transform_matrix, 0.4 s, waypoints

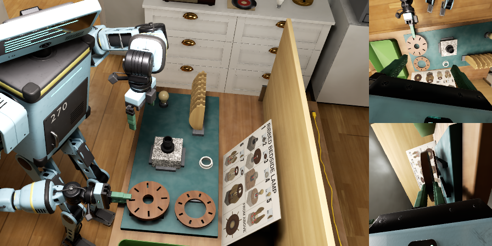R 424 -139 65, 94 35 0, 0 0 -100, 16. L 431 -21 420, 0 0 -100, 0 100 0, 110. Base. Camera 860 -719 1282, -25 62 -74, 91 42 5
right matrix: 0.350 0.003 0.937 0.424 -0.937 0.005 0.350 -0.139 -0.003 -1.000 0.004 0.065; gripper: 0.016
left matrix: -1.000 0.000 -0.001 0.431 0.000 1.000 0.004 -0.021 0.001 0.004 -1.000 0.420; gripper: 0.110
base: 0.000 0.000 0.000

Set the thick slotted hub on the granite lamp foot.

right matrix: 0.441 0.009 0.897 0.420 -0.897 0.013 0.441 -0.107 -0.008 -1.000 0.014 0.135; gripper: 0.000
left matrix: -1.000 -0.001 0.000 0.432 -0.001 1.000 0.000 -0.021 0.000 0.000 -1.000 0.419
